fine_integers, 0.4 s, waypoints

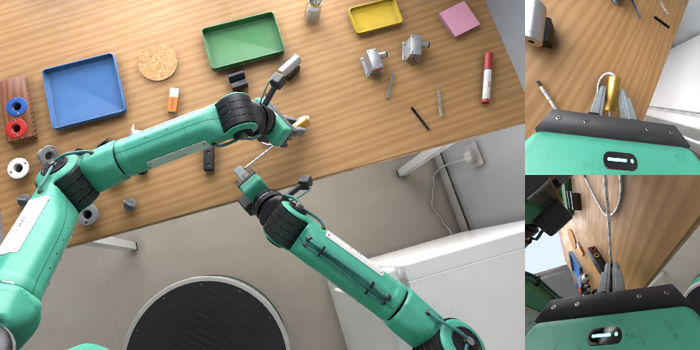R 535 95 38, 38 68 -62, -18 -61 -77, 2. L 688 27 42, 39 -49 -78, -46 -84 29, 24. Camera 359 -42 1023, 19 9 -98, 42 -91 0
53513,9495,3797,-22298,4117,-3483,197,68758,2655,4198,25664,-5330,7086,2439

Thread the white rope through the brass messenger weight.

52728,8370,3302,-22299,4118,-3491,4,68094,382,3699,27349,-7387,7732,103
